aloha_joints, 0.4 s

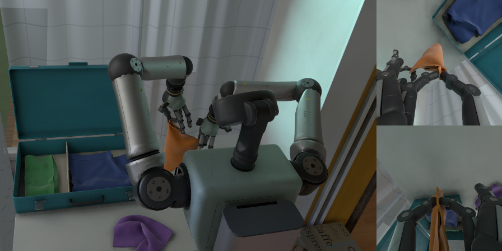R joints 111 29 -114 102 -60 10 -7, 568 -83 251, 15 19 -97, -98 16 -12, 0, tips 0 -12 143, 23 77 145, 0 6 142, -23 89 140. L joints 134 13 -126 95 -56 31 31, 588 54 377, 18 -6 -98, 76 64 10, 0, tips 0 11 143, 23 -78 145, 0 -7 144, -23 -77 145. Torso joints 785. Base. Camera -670 447 1320, 76 -28 -59, -26 -96 13
[2.336, 0.226, -2.198, 1.652, -0.972, 0.534, 0.548, 0.00, 0.000, 0.011, 0.143, 0.023, -0.078, 0.145, 0.000, -0.007, 0.144, -0.023, -0.077, 0.145, 1.937, 0.501, -1.985, 1.785, -1.042, 0.172, -0.114, 0.00, 0.000, -0.012, 0.143, 0.023, 0.077, 0.145, 0.000, 0.006, 0.142, -0.023, 0.089, 0.140, 0.785, 0.000, 0.000, 0.000]

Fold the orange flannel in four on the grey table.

[2.326, 0.226, -2.225, 1.669, -0.922, 0.507, 0.389, 0.00, 0.000, -0.012, 0.130, 0.023, -0.078, 0.145, 0.000, 0.025, 0.122, -0.023, -0.078, 0.145, 1.980, 0.481, -2.006, 1.756, -1.107, 0.201, -0.164, 0.00, 0.000, 0.010, 0.131, 0.023, 0.078, 0.145, 0.000, -0.023, 0.124, -0.023, 0.089, 0.140, 0.785, 0.000, 0.000, 0.000]
